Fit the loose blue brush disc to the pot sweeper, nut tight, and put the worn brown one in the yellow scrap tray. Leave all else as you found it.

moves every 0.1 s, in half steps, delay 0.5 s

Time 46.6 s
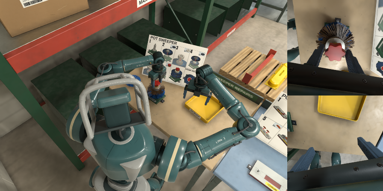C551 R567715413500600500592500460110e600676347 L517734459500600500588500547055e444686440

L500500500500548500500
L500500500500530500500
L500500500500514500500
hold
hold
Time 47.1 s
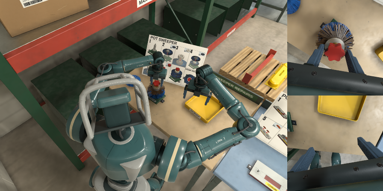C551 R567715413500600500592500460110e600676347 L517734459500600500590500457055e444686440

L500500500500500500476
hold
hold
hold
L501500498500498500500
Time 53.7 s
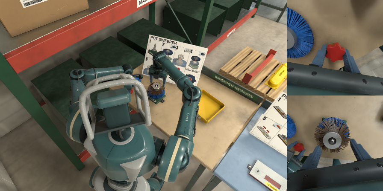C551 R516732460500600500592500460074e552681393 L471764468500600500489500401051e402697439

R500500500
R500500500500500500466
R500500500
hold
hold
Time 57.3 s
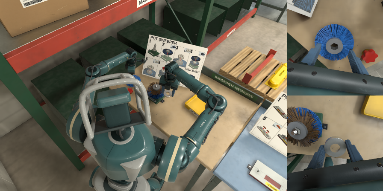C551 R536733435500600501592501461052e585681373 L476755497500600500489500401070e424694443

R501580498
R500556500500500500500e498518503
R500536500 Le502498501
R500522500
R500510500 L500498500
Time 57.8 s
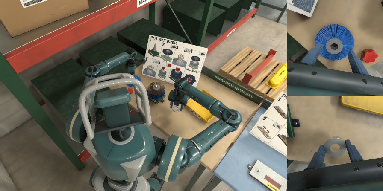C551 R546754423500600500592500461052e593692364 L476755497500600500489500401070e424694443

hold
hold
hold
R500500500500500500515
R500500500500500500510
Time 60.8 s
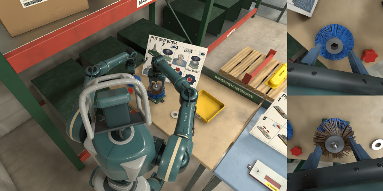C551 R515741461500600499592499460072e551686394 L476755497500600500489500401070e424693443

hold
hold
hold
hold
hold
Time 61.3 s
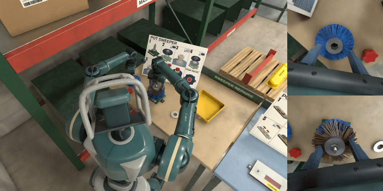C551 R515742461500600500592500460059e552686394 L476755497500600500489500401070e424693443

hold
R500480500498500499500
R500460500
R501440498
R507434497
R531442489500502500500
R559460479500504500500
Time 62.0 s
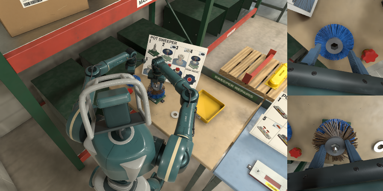C551 R515742461500600500592500460048e551686394 L476755497500600500489500401070e424693443

R581488472500506500500
R590514468500508500500
R594526466498508499500
R594526466497506501500
R593524468499506502500
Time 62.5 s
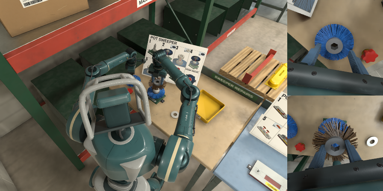C551 R520727459500600500591500459048e556678391 L476755497500600500489500401070e424693443

R593524468500508500500
R591524467500506500500
R591524467500506500500
R593524468498508499500e544508452
R593524468498508499500e538504453
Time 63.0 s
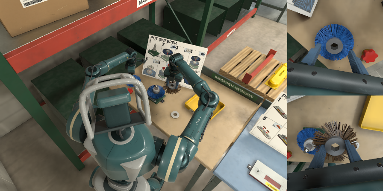C551 R544731451500600499589500454048e577681380 L476755497500600500489500401070e424693443

R593524468500506500500
R593526468500506500500
R585534472501506498500
R570544477501506498500
R543544485
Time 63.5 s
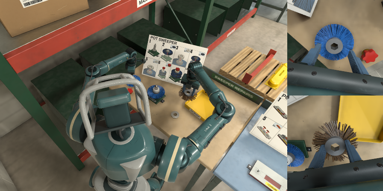C551 R570737443500600499585500448048e590684368 L476755497500600500489500401070e424694443

R519538493
R504522498
hold
hold
hold
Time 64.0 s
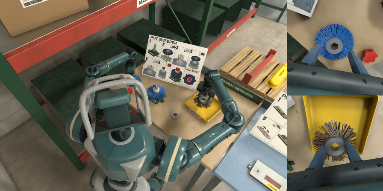C551 R592747435500600500582500443048e596689359 L476755497500600500489500401070e424694443

R499518502499500502500 L499518502
R499536502 L499534504
R499544502 L499540504
R499540502502500501500 L499532502500500500468
R500530500 L497520501
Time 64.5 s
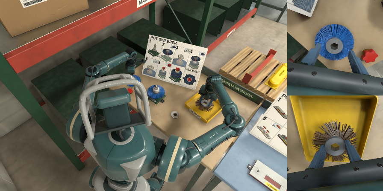C551 R593751435501600500582499443048e596690359 L476755497500600500489500401070e424694443

R500522500
hold
hold
hold
R500500500500500500514 L507480493
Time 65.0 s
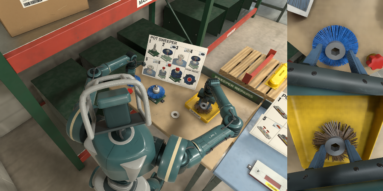C551 R593761435499600500582500443048e596695360 L476763498500600500489500401056e425698443

R499498502500500500510 L516458487
L523430479
L530414472
L535404468
R501498498500500500516 L539406466499502502500
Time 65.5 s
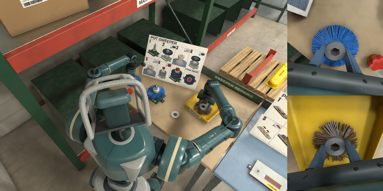C551 R593762435500600500582500443048e596696360 L476762497500600500489500401048e425697443

R501484498 L546416459499508502500
R497464498 L556428448500514500500
R482448495500498500500 L564448439500520500500
R462444489500494500500 L573468433500526500500
R436466484500492500500 L578486429498532499500
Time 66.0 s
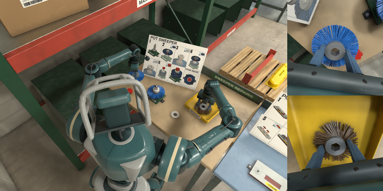C551 R593762435500600500582500443064e595695360 L484739490500600500489500401048e426686443

R416492478500490500500 L579494427498534499500
R408504476498488499500e499494502 L575498430500534500500
R406506476499486502500e497492505 L570502434500530500500
R406508476499486502500 L549514455501520498500
R408510476499488502500 L524526478500510500500
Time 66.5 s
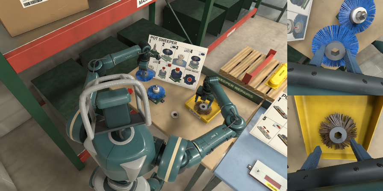C551 R585751433500600500584500446074e597691358 L502727473499600500468500405048e434680441

R412516478500490500500 L507520493498504499500
R419522481500492500500
R441522485
R462518489
R482512495499500502500
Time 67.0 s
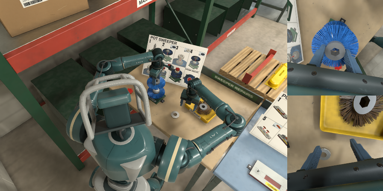C551 R560752427500600500590500457074e596690360 L517730459499600501448500415048e444681439

R494504498
hold
hold
L500502500
L500506500
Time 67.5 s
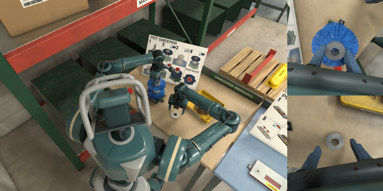C551 R545757423500600500592500460074e593692364 L517731459500600500447500415048e444682440

L500512500
L499512502
L499512502
L500510500
L501510498
L500512500
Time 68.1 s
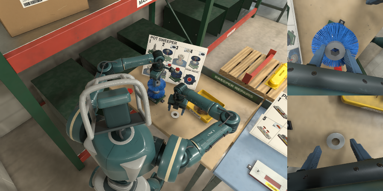C551 R545757423499600500592500460074e593692364 L517732459500600500447500415048e444682440

L500512500
L500512500
L500510500
L500510500
L500510500
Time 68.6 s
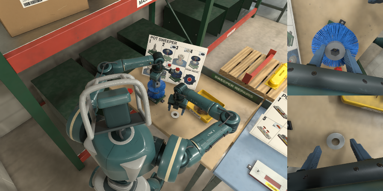C551 R546757423499600500592500460074e593692364 L517735459500600500447500415048e444684440

L500512500
L500512500
L500512500
L500512500
L500512500502500501500
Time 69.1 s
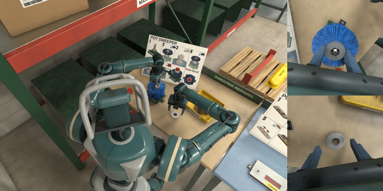C551 R546757423499600500592500460074e593692364 L517738459500600500447500415048e444686440

L500510500
hold
hold
R503518499 L500502500500500500515
R503536499 L500500500500500500510
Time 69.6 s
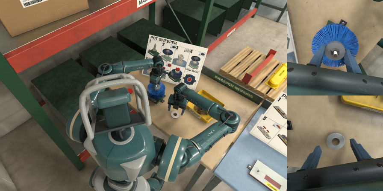C551 R545757423499600500592500460074e593692364 L517742459500600500447500415048e444687440

R503540499
R500532500501500498500
R500518500
R498506499500500500500
hold
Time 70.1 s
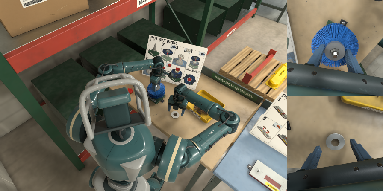C551 R546761423500600500592500460074e593694364 L517742459500600501447500415059e444687440

R500500500500500500466
hold
hold
hold
hold
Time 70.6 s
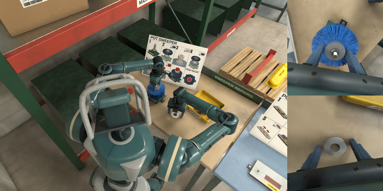C551 R546765423500600500592500460074e593696364 L517742459500600501447500415058e444687440

hold
L500496500500500500506
L500480500
L497462501
L481452504500494500500
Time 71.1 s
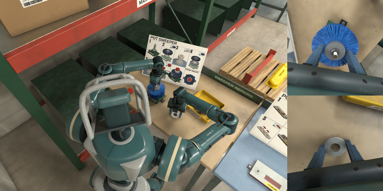C551 R546765423500600500592500460052e593696364 L517742459500600501447500415058e444687440

L456452509500488500500
L431470514498480499500
L411494518498476499500
L403506520500474500500
L403506520499474502500
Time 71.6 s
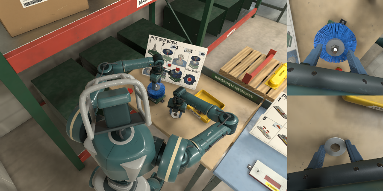C551 R546765423500600500592500460052e593696364 L515735459499600501449500414064e442684440

L406508519499474502500
L407514518499474502500
L414532518500476500500e424508488
L427552517500480500500
L452570511499488502500
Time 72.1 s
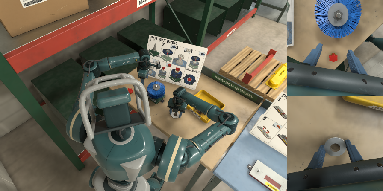C551 R546765423500600500592500460052e593696364 L492732464500600501469501405064e420683442

L475580505499494502500
L490566501
L497544501
L500522500
hold
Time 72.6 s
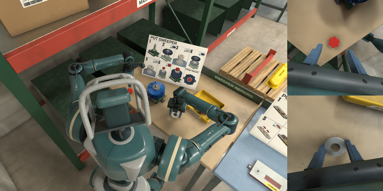C551 R546765423500600500592500460052e593696364 L472743468500600500488500401064e402687440

hold
hold
R498480503 L499514502
R495458508 L499530502
R488432514 L499538502
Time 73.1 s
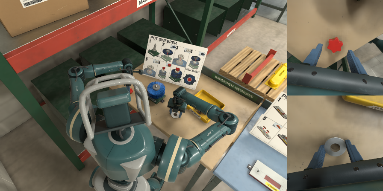C551 R546765423500600500592500460052e593696364 L471753468500600500488500401064e402691439

R485412519 L500536500503498499500
R483404522 L500532500
R481404526 L500526500500500500467
R472414539 L500516500
R460428553
R449452567
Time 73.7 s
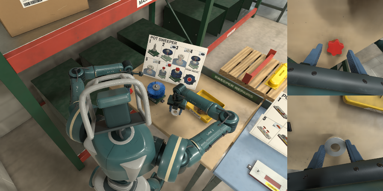C551 R544755425500600500592500460052e591690366 L471759469500600500488500401064e402695440

R442472577e426482561
R439488582e413486563
R439496582
R440500580
R444504574
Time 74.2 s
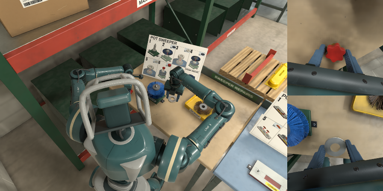C551 R536732435500600500592500460052e581681377 L471764469500600500489500401043e402696440

R461516551
R482526527
R496520509
R501508503
hold
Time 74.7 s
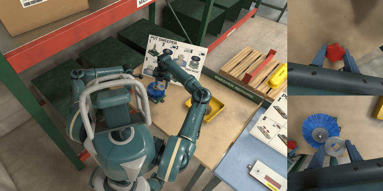C551 R519729456500600499592500460052e555680392 L471764469500600500489500401042e402696440

hold
R500502500
R500506500500498500500
R500510500
R500510500
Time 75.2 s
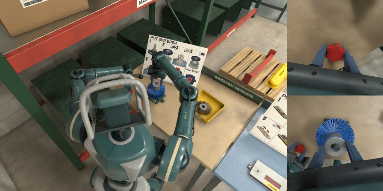C551 R515733461500600500592500460052e550682394 L471764469500600500489500401042e402696440

R500510500
R500510500
R500512500
R500512500
R498512499
R498510499
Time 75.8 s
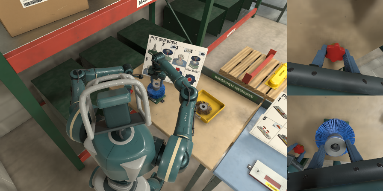C551 R515735461500600500592500461052e550683394 L471764469500600500489500401042e402696440

R500510500
R500510500
R500506500
hold
hold
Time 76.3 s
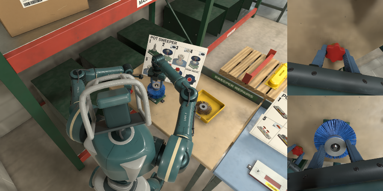C551 R515738461500600500592500461052e550685394 L471764469500600500489500401042e402696440

R500504500500500500514
R500502500500500500510
R500500500
R500494500500500500514 L502496501
R500478500 L504480501
R502458497 L508458498
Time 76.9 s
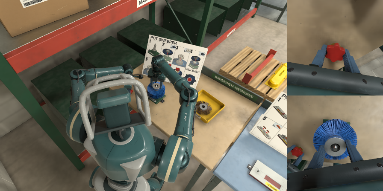C551 R515739461500600500592500460053e550685394 L471764469500600500489500401042e402696439

R510442478 L512432496
R521438454 L515412495
R535458429 L519402496498500499500e511456502
R544480412 L522400495e518450502
R547490404 L530406494
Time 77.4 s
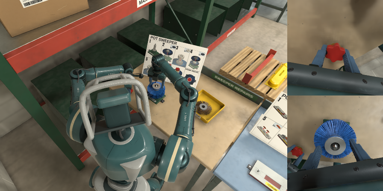C551 R515735461500600500592500460076e551683394 L472760469500600500489500401042e403695440

R545492403 L545416489
R544492404 L568436485
R547494404 L586460482
R547492404 L594484481
R545492405 L597498480
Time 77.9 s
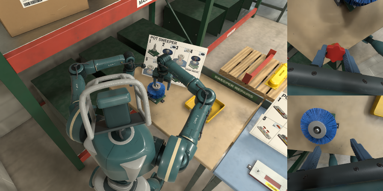C551 R525725443500600501592500460076e572677383 L477735467500600500489500401042e407683440

R543492406e553496423 L597504480
R541494412e546496423 L594506481
R532496433 L575512485
R521496454 L550522490
R510498478 L524528497
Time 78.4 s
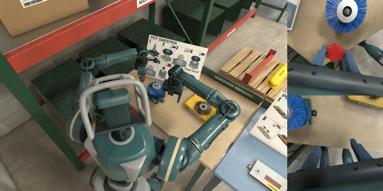C551 R537723417500600501592500460076e591677364 L499726463500600500489500401042e428679442

L508528498
R500500500 L503518499
hold
hold
hold
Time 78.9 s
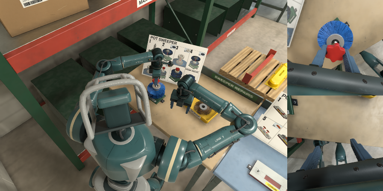C551 R545721402500600501592500460076e600677349 L517730459500600500489500401042e444680439

L497502501
L497506501
L497508501
L500508500500502500500
L498504499502512501500
L498502499500526500500
L498502499500552500500
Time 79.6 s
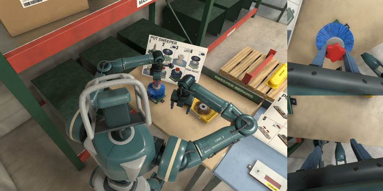C551 R545721402500600500592500460076e599677350 L517733459500600500489500401042e444682440

L498502499500578500500
L498502499500596500500
L497502501500602500500
L497502501500604500500
L497502501500606500500
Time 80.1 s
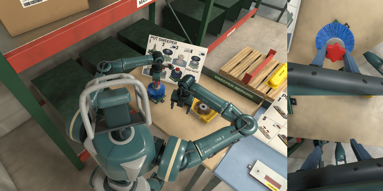C551 R545721402500600500592500460076e599677350 L517734459501600500475500403042e444682440

L500502500500606500500
L500502500500604500500
L500502500498604499500
L499502502498604499500
L500502500498604499500
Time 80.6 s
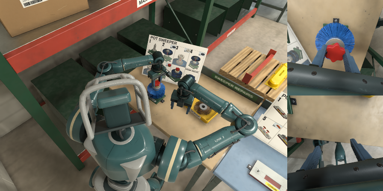C551 R545721402500600500592500460076e599677350 L517734459500600500409500459042e444683440

L500502500498604499500
L500502500498604499500
L500502500498604499500
L500502500497606501500
L500502500497604501500
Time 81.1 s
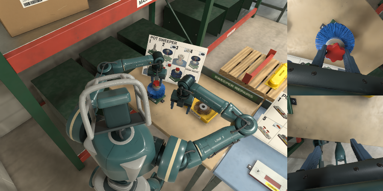C551 R545721402500600500592500460076e599677349 L517734459500600500415500552042e444684440

L500502500497604501500
L498502499497604501500
L498504499497604501500
L498504499497604501500
L498504499497604501500
